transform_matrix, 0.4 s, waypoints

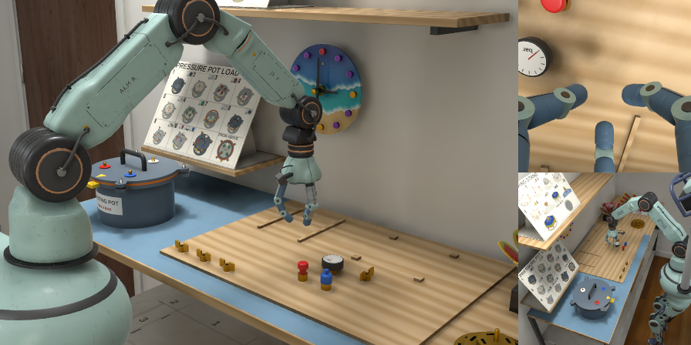R 533 -138 121, 0 -2 -100, 35 94 -2, 35, tips 0 -26 146, 22 13 146, -22 13 147. Base. Camera -560 -1015 658, 70 65 -29, 68 -74 0
matrix: -0.936 0.353 -0.002 0.533 0.353 0.936 -0.022 -0.138 -0.006 -0.021 -1.000 0.121; gripper: 0.035; thumb: 0.000 -0.026 0.146; index: 0.022 0.013 0.146; middle: -0.022 0.013 0.147
base: 0.000 0.000 0.000

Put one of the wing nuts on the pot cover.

matrix: -0.997 0.074 0.004 0.551 0.074 0.997 -0.007 -0.297 -0.005 -0.006 -1.000 0.076; index: 0.023 0.013 0.146; middle: -0.022 0.013 0.146
